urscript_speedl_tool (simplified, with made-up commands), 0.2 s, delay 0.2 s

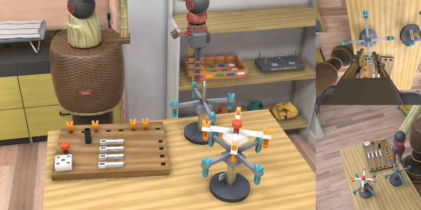R 141 768 1426, 2 100 0, 17 -1 -99, 26. Camera 1059, 0 54 84, 100 0 0

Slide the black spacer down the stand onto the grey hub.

speedl(in_tool([-0.237, 0.007, 0.060, 0.03, 0.01, 0.06]), a=5)
rq_move(178)
